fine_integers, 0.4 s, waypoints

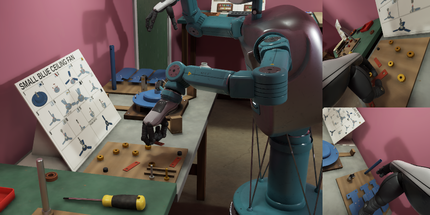R 537 -231 272, 0 0 -100, 97 26 0, 96, tips 15 -12 123, 21 106 124, 4 106 125. L 532 466 49, 0 0 -100, -61 -80 0, 4, tips 18 -32 107, 18 -59 108, 6 -44 65. Base. Camera 450 1633 616, 5 -93 -36, -100 -5 -2
53674,-23052,27189,19078,24948,15,9600,1503,-1205,12306,2121,10564,12425,404,10632,12533,53226,46621,4890,29730,-10035,-53,421,1791,-3243,10686,1815,-5897,10819,612,-4430,6456,0,0,0

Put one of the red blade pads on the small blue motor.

53670,-23058,27194,19078,24947,18,9600,1500,-1198,12309,2123,10560,12426,403,10630,12534,52684,40518,11476,26599,-16075,-310,16,1854,-3525,10493,1923,-5521,10657,612,-4432,6447,-3,16,0
